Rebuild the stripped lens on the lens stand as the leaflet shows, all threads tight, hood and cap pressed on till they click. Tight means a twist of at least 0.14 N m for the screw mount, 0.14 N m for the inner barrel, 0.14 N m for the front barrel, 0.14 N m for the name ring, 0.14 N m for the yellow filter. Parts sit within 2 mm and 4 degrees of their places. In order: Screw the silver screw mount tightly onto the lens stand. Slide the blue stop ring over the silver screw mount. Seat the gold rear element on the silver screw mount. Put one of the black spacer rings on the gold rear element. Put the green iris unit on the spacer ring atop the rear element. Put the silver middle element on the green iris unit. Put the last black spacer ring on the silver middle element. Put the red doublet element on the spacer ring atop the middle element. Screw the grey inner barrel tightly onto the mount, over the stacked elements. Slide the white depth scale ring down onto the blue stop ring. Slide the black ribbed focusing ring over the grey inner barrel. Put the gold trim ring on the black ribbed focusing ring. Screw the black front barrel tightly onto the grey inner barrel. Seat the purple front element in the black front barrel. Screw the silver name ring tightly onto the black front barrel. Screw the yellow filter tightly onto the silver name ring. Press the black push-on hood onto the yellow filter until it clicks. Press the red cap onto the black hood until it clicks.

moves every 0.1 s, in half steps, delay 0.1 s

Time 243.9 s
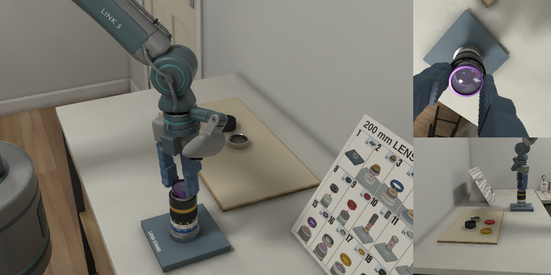C532 R491654445509599492578488439042e411531465

R497508500
R497506500
R497504500
hold
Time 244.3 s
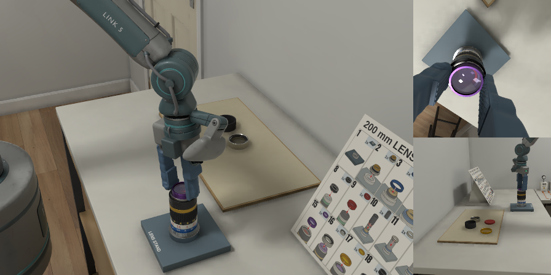C532 R492655445509599493578488439042e412532465

R498496501500500500500
hold
hold
hold
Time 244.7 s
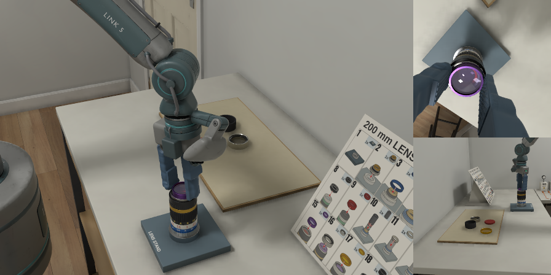C532 R492655445509599493578489439042e413532465

hold
R497498500499500498510
R499498498
R499498498500500500500
R498494501500498500500
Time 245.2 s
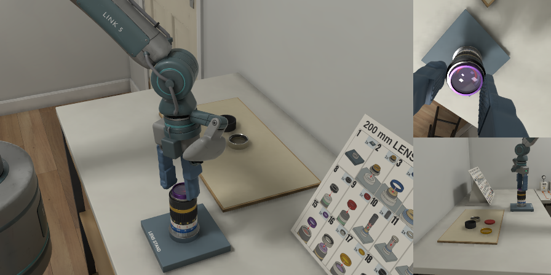C532 R492655445509599492578488439053e412532465

R498482504500490500500
R502468511500478500514
R509466535501462502500
R515476564501450502500
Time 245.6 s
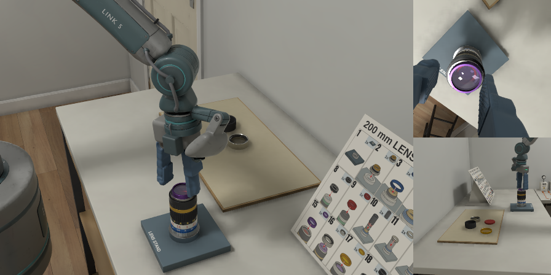C532 R492652446510599493583488445066e411531465

R523488594501440502500
R529496610501434502500
R532506623501430502500
R533514627501430502500
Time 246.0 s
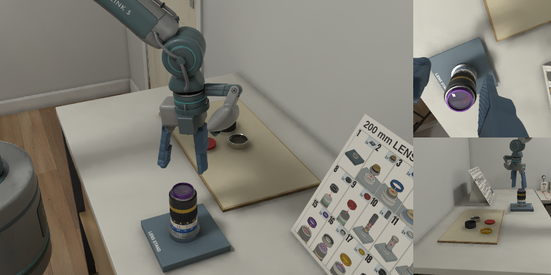C532 R497650462510599497598490481066e412531470

R533518630501430502500
R531520629501428502500
R531524629501428502500
R533526627503430500500
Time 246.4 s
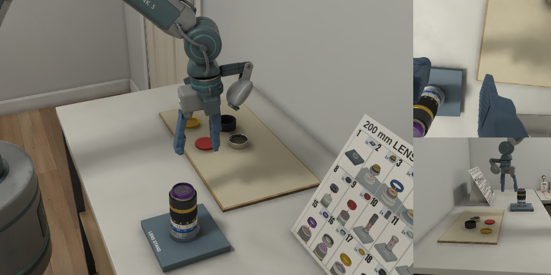C532 R503653488508600501595492530066e419536480

R533530627501430502500
R532534626501430502500
R532538626501430502500
R530540621501430502500
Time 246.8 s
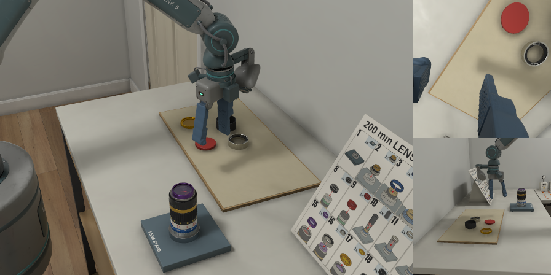C532 R510659513505600504570494571066e429544491

R529544617500428500500
R527548608502430499500
R522550590502436499500
R519548568502444499500
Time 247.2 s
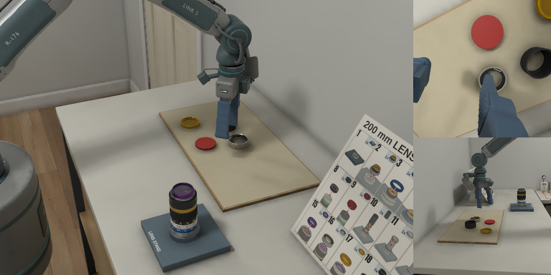C532 R516668537501600505527495596066e438557503

R511542543500456500500
R505534525500468500500
R501520507502482499500
hold
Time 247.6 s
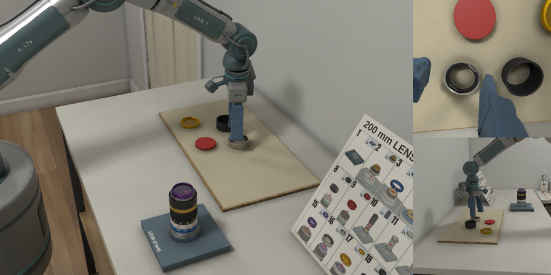C532 R518677548499600504495496600066e443567510

hold
hold
hold
hold
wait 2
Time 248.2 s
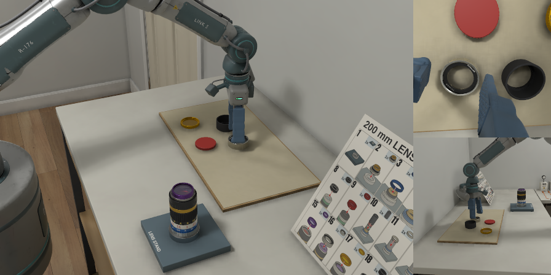C532 R519679548500600505492495600066e443567510

R499498498
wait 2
R502498499
R504500499
R507504502
R506506500
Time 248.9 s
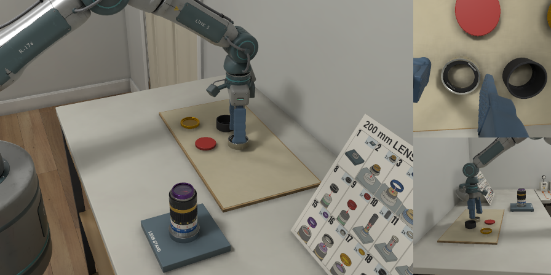C532 R519679548500600505492495600066e443568510

R503508500
R500506500
R497508500
R497508500
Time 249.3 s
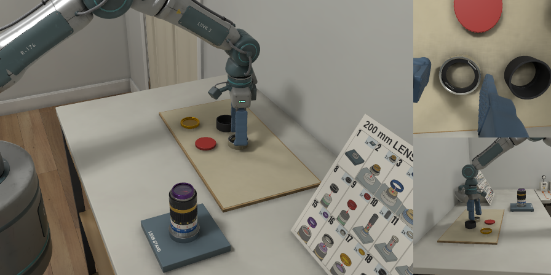C532 R520681548500600505492495600066e445570510

R499508498
R499508498
R499508498
R499508498
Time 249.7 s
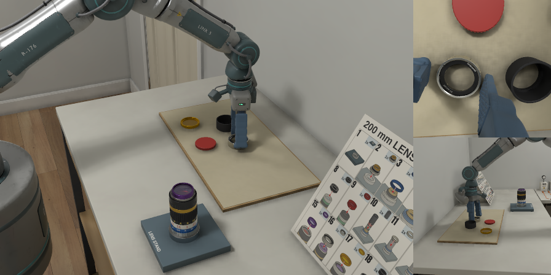C532 R520683548500600505492495600066e445571511

R499508498
R497508500
hold
hold
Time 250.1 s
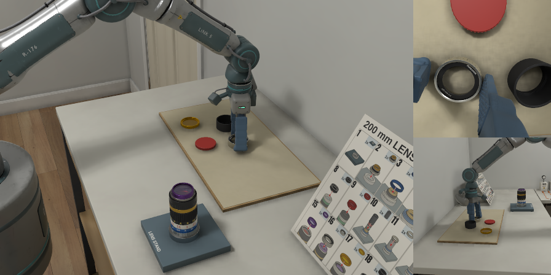C532 R520685548500600505492495600066e446572511

R499496498500500500476
hold
hold
hold
hold
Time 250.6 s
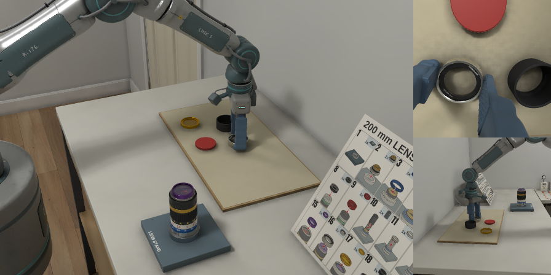C532 R520685548500600505492495600056e446572511

hold
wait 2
R497482497500490500500
R495466494500476500500
R490450479500462500500
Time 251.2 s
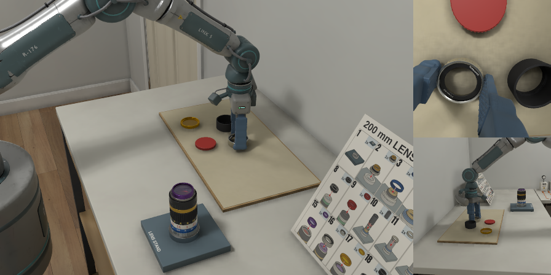C532 R520685548499600505490495599055e446572511

R485444461500450500500
R475438434501440502500
R467438415501432502500
R461442399500430500500
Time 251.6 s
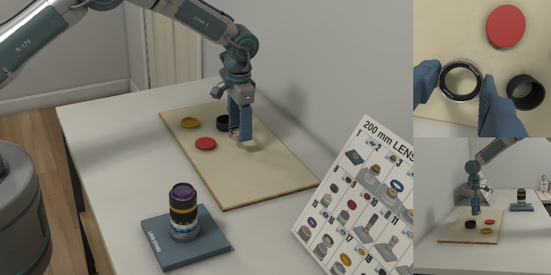C532 R518674541498600505458495591055e442563506

R460446392498428501500
R459452388498428501500
R458456386498428501500
R456460385498430501500
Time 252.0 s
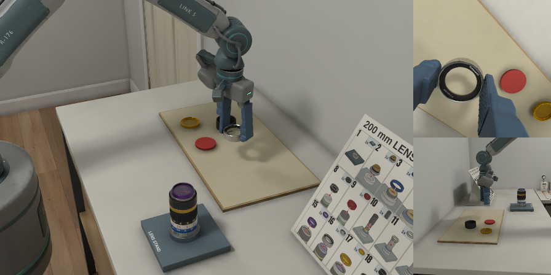C532 R511664520496600504420495560055e434550494

R456460385498430501500
R456464385498428501500
R455466383498428501500
R455470383498428501500
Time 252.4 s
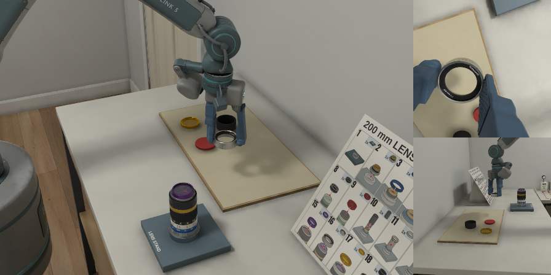C532 R503656497495600502401495514055e426541483

R457470382497428500500
R457474382497428500500
R455476380497428500500
R456480385498428501500
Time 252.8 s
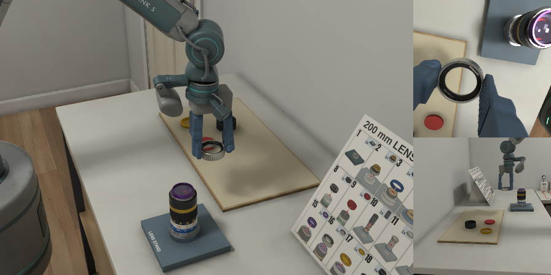C532 R494651473496600499407496465055e417534474

R459484390498430501500
R466492405497436500500
R470498423497442500500
R479506444497454500500
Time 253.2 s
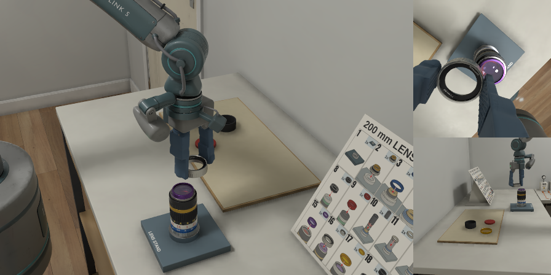C532 R487648451497600497434496425055e411531466

R484512463498466501500
R492510481500482500500
hold
R497498500499500498500
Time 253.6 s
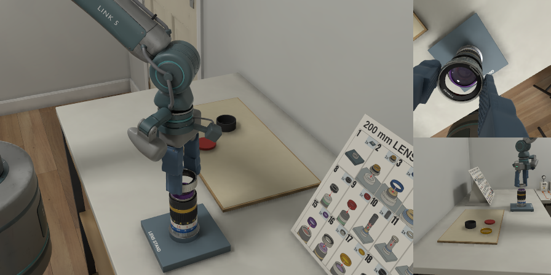C532 R484650442497600496455495411055e410531463

hold
hold
R498498501
R497504503
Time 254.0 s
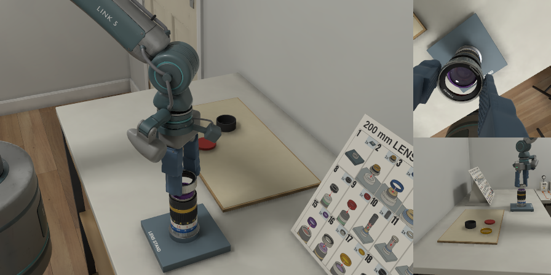C532 R484651442497600495455495411055e410531463

R497508503
R497510503
R497508503
R497508503
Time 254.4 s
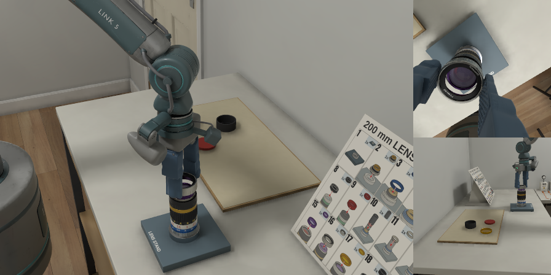C532 R484653443497600495455495411055e411531463

R496508501
R497510500
R497508500
R498508501
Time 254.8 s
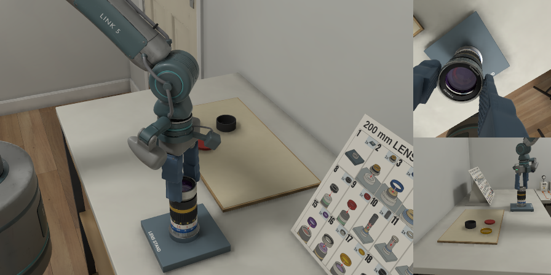C532 R484655443497600495455495411055e412532463

R498506501
R498498501
hold
hold
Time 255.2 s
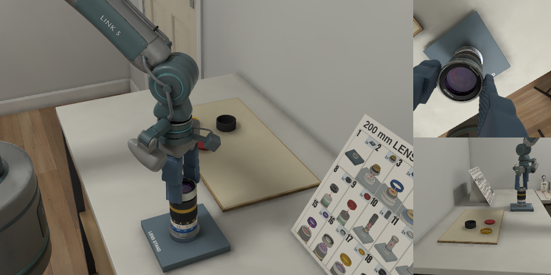C532 R484656443498600495455495411055e413533463

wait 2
R496498501500504500500
R493498504500524500500
R488498508500548500500
R483498514500580500500
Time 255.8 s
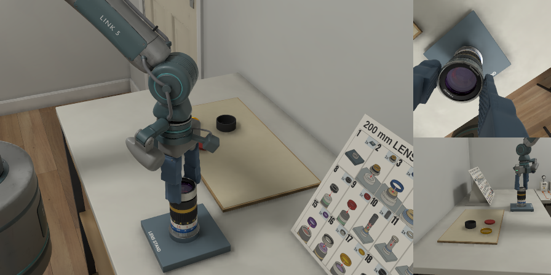C532 R483656443497600496446495416055e412532463

R481496521498602501500
R482496526498616501500
R488498529500618500500
R494498529501618502500
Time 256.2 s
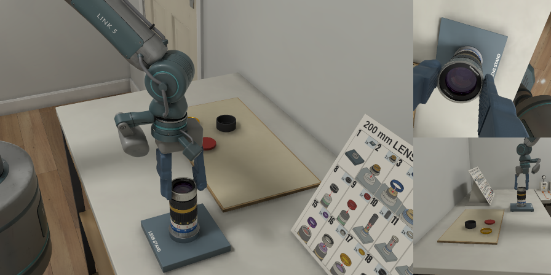C532 R480656447496600498404495472055e411531464

R499496530501618502500
R506496529501618502500
R512498526500618500500
R517498523500618500500
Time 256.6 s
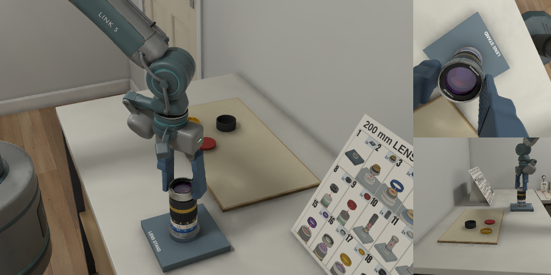C532 R481656453496600502414495551055e411531465

R521496519503618500500
R523498515502618499500
R525498508502616499500
R525498502502618499500
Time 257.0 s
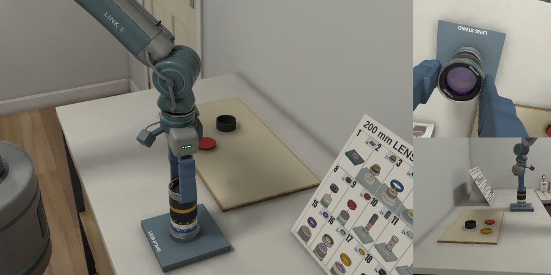C532 R486656456499600504479496598055e413532466

R526498496502618499500
R523498490500618500500
R521498485500618500500
R517498480500618500500
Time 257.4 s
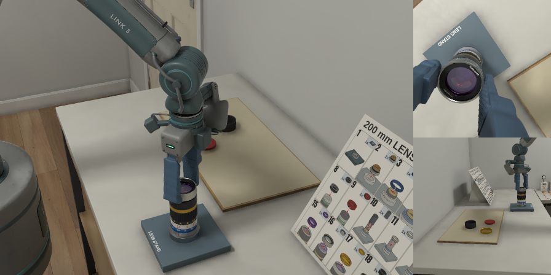C532 R491656455502600505558495582055e415533465

R512498477499618498500
R508498475500618500500
R502498472498618501500
R495498473498618501500
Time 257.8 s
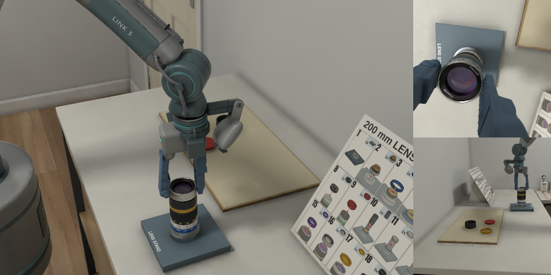C532 R494656450505600502599495513055e416534464

R491498474498618501500
R485498476497618503500
R479498479497618503500
R474498482498620501500
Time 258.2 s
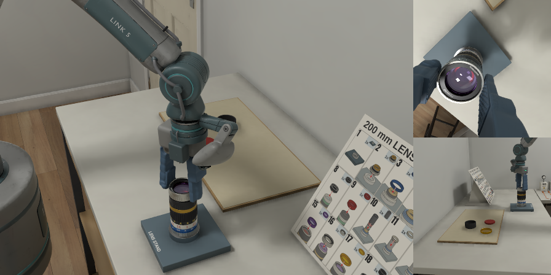C532 R493656444504600497577495436055e416534463

R473498487500616503500
R475496492500596503500
R480494498498570501500
R487494500500538500500
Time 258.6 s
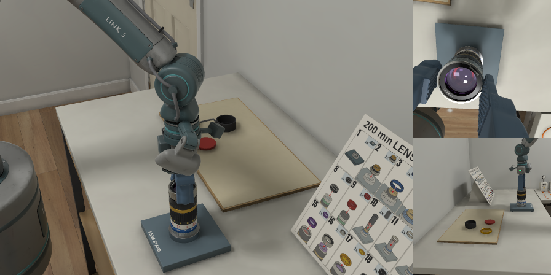C532 R488656442501600495515495401055e414533462

R493494501500514500500
hold
R498494501500500500500
hold
R496496501
hold
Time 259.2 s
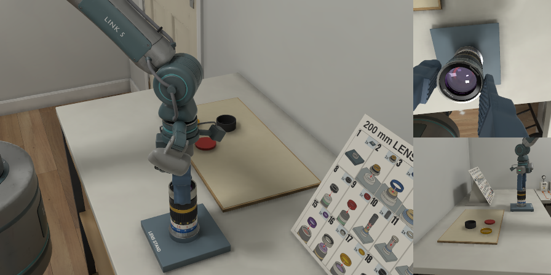C532 R487656442500600495504495400055e414533462

hold
R497496500500498500500
hold
hold
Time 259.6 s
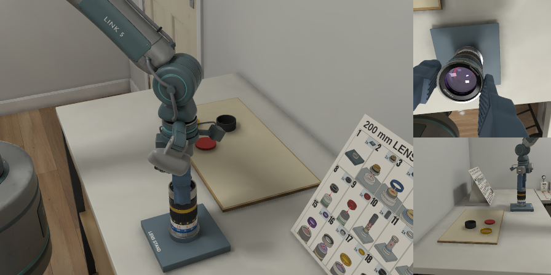C532 R487656442500600495504495400055e414533462

R496496501500500500500
hold
R496496501500502500510
R498496501500502500509
R498494501
hold
R498496501500498500500
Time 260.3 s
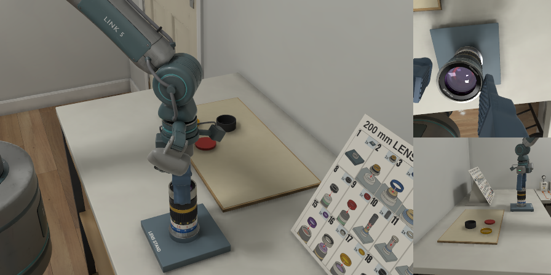C532 R487656442500600495503495400065e414533462

R500500500500492500500
R503500497500480500500
R510500499500454500500
R515498503500430500500
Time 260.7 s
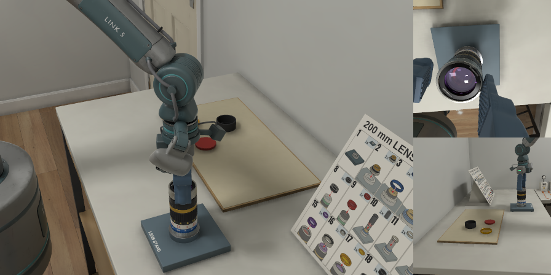C532 R488656442500600495509495401064e414533462

R520498511500406500500
R523496517500390497500
R521496521500382497500
R517496525502382499500
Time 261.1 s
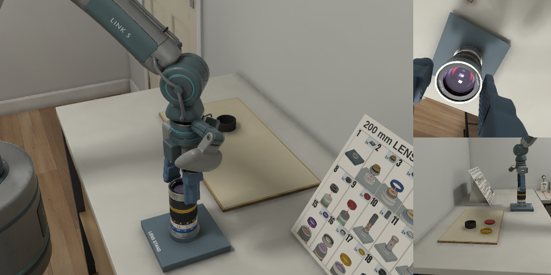C532 R492656443503600496564495424064e416534463

R509498529500382500500
R503498531500382500500
R496498532502382499500
R490496532502382499500
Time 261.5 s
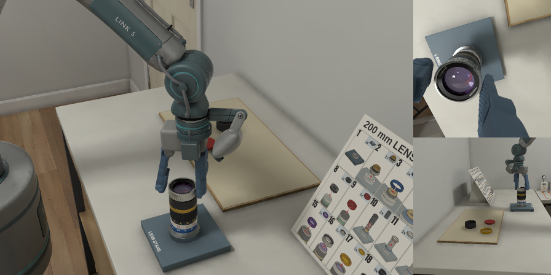C532 R495656449505600499600495495064e417535464

R485498529502380499500
R479496528502380499500
R476496524503382500500
R470496518500382500500
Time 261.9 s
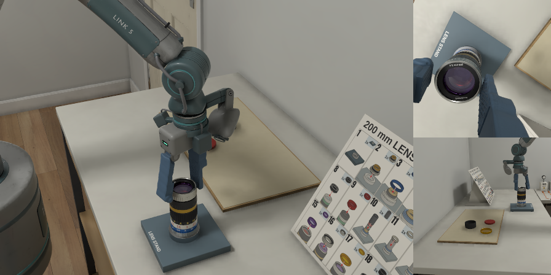C532 R493656454504600503571495571064e416534465

R469498510500382500500
R467498505502382499500
R466498497503382500500
R467496492501382502500
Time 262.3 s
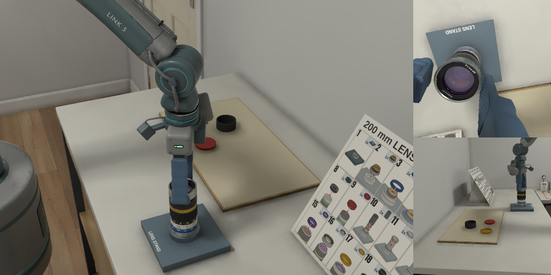C532 R487656457500600505496495600064e413532466

R470496486500382500500
R474498482500384500500
R480498480500398500500
R487498482500416500496
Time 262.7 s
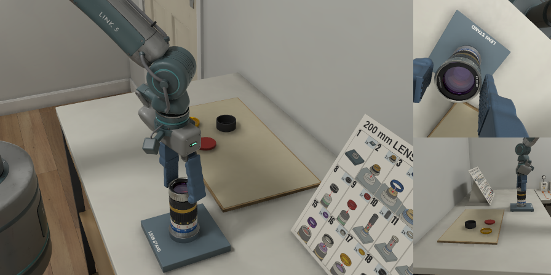C532 R481656454496600504424495565064e411531465

R494498487500444500500
R498498491500468500478
hold
hold
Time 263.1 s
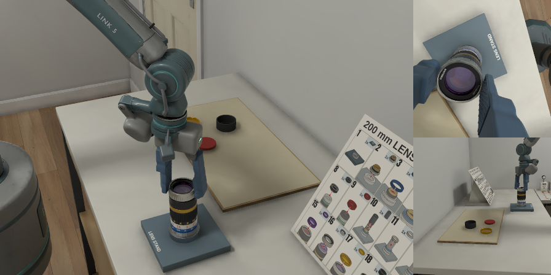C532 R480656451495600502404495527056e411531465

hold
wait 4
R497498503
R495498504
hold
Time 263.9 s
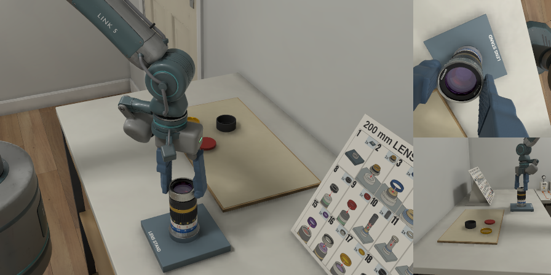C532 R480656451495600502404495526055e411531465

hold
R498498507500522500500
R502498514498552501500
R507498520498586501500
R514498522500610500500
